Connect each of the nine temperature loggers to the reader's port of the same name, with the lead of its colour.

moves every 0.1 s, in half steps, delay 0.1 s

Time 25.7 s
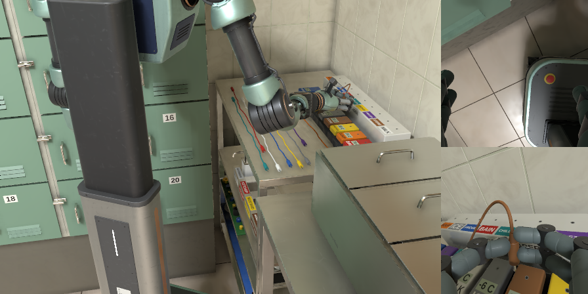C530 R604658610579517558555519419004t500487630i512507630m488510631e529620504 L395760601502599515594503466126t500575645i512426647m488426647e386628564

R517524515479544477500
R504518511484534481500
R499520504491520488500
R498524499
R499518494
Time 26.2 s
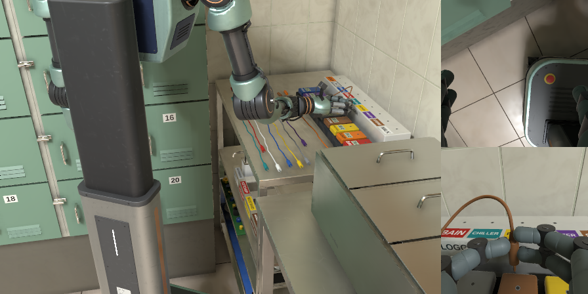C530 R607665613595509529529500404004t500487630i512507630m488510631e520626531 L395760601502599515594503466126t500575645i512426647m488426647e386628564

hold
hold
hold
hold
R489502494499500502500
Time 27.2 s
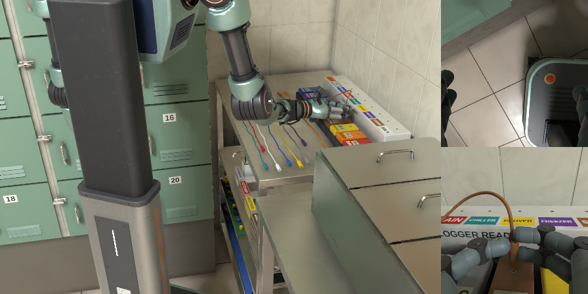C530 R606669612595512529530499404004t500487629i512507631m488510631e519626531 L395760601502599515594503466126t500575645i512426647m488426647e386628564

R504508501
R500506497
R497510498
R495512496
R497510498
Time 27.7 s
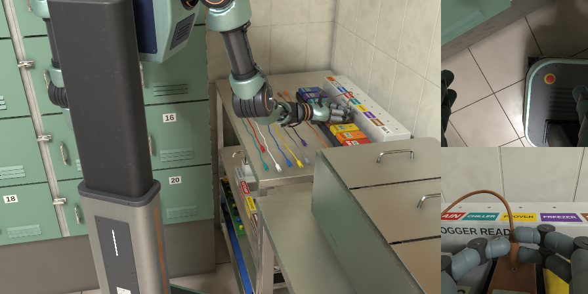C530 R607671612595511529530499404004t500487629i512507631m488510631e519625534 L395760601502599515594503466126t500575645i512426647m488426647e386628564

hold
hold
hold
R495512496t500511493i500492495m500490495
R494522495t500516489i500488492m500486492
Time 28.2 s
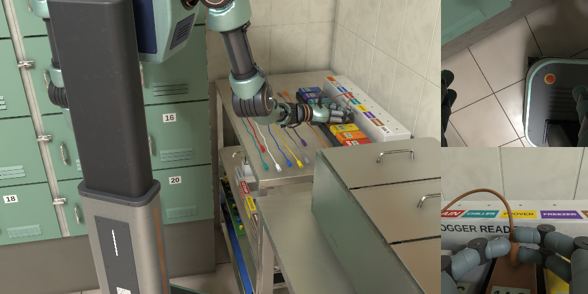C530 R607672612595511529530499404004t500487629i512507631m488510631e519625534 L395760601502599515594503466126t500575645i512426647m488426647e386628564

R492528494i500487492
R494530495
R494528495t500516489m500485491
hold
hold
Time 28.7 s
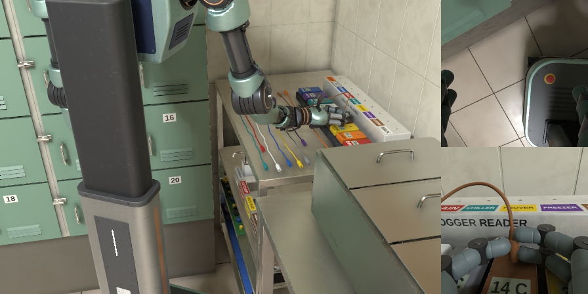C530 R606674612595510529529499404004t500488630i512507631m488510631e520625537 L394760601502599515594503466126t500575645i512426647m488426647e386628564

R498510496
R501500496
R501496496
R501494498
hold
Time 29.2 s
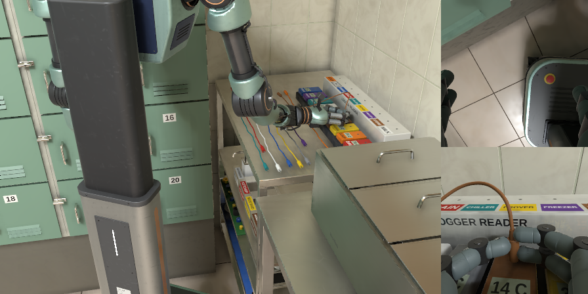C530 R606674612595512529530499404004t500488630i512507631m488510631e519625535 L395760601502599515594503466126t500575645i512426647m488426647e386628564

R500494497
hold
hold
R500498497t500515490i500488493m500487492
R500502497t500507495i500497496m500495495
Rt500497499i500507499m500505499
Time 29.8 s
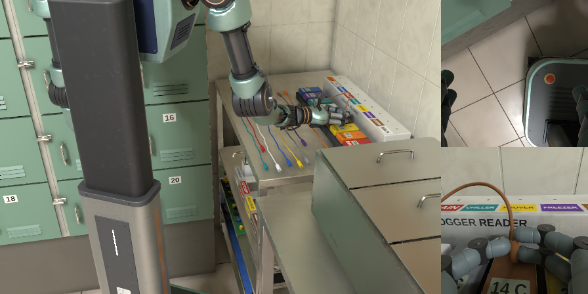C530 R606674612595511529530499404004t500488630i512507631m488510631e519625535 L395760601502599515594503466126t500575645i512426647m488426647e386628564

R500500497t500493500i500511500m500509499
Rt500492501i500512501m500510500
Rt500493501i500507501m500507501
Rt500498500m500502500
hold
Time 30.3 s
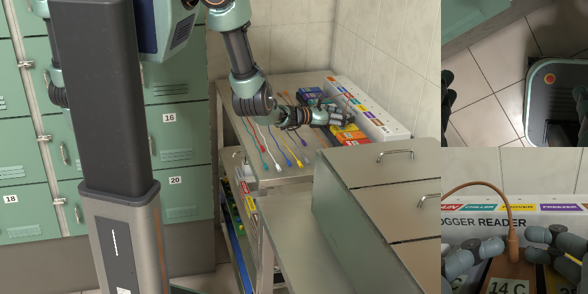C530 R606675612595512529530499404021t500480630i512518631m488519630e519625535 L395760601502599515594503466126t500575645i512426647m488426647e386628564

R494498498
R486494495
R477486491
R468474489
R465466487502498501500
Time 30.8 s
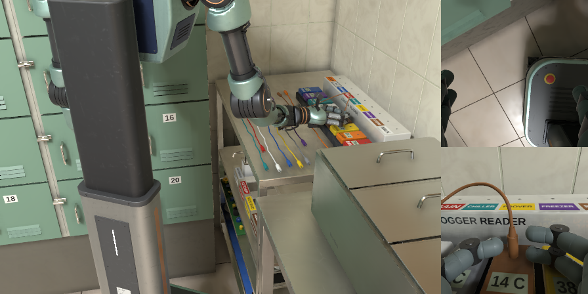C530 R604673611595512529530499404021t500480629i512519631m488519630e517626533 L395760601502599515594503466126t500575645i512426647m488426647e386628564

R475468487506482509500
R487474488511464518500
R489470484513452522500
R484462481512446521500
R480456483507442518500
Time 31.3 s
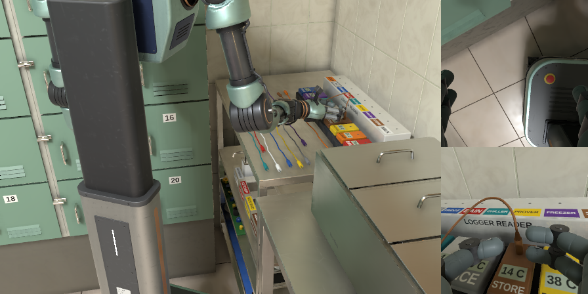C530 R597665608581521555554512417021t500480629i512519631m488518630e522623504 L395760601502599515594503466126t500575645i512426647m488426647e386628564

R478456489499440514500
R480460490490438510500
R484468491482436504500
R490482487473438500500
R496494482467440498500
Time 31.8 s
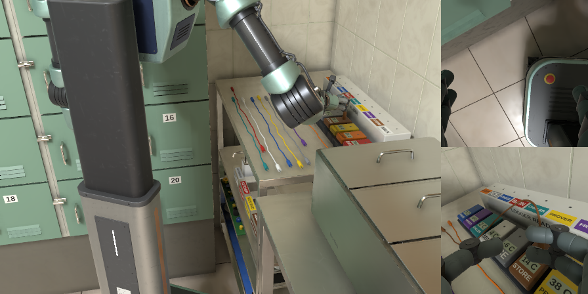C530 R591656606540532586587515453021t500480629i512519631m488518630e544604487 L395760601502599515594503466126t500575645i512426647m488426647e386628564

R500502473459438495500
R503508462456440490500
R504508451455438487500
R506508442456434482500
R504506434458428479500
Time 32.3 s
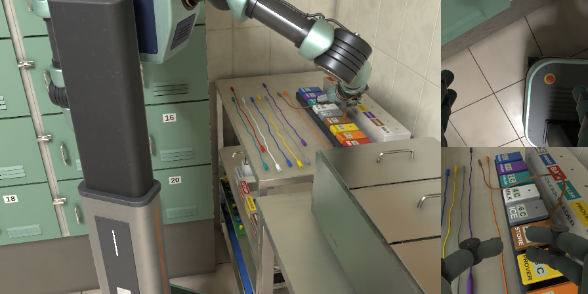C530 R590658597495563577600501506021t500480629i512519631m488518630e566579490 L395760601502599515594503466126t500575645i512426647m488426647e386628564

R501506428462422474500
R497512430465418469500
R495520436470414463500
R492530447474414461500
R489536462478416459500
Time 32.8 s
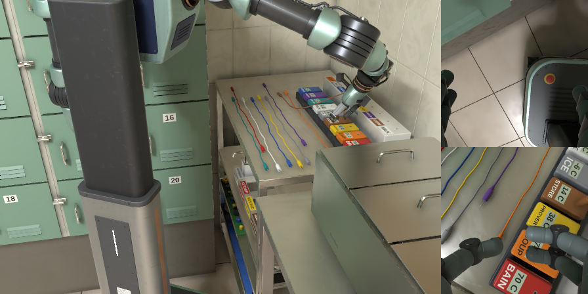C530 R591663578473589537567490573021t500480629i512519631m488518630e570576495 L395760601502599515594503466126t500575645i512426647m488426647e386628564

R488538476481416459500
R489538484480420460500
R490534490481430466500
R492522494485448474500
R495510496492472484500
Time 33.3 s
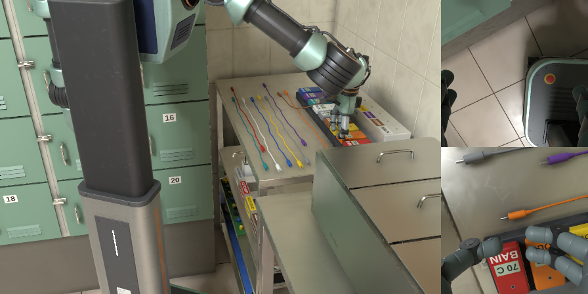C530 R589673571493600504495495600021t500480629i512519631m488518630e562593498 L395760601502599515594503466126t500575645i512426647m488426647e386628564

R498502496498492493500
hold
R498498499500500500500
hold
hold
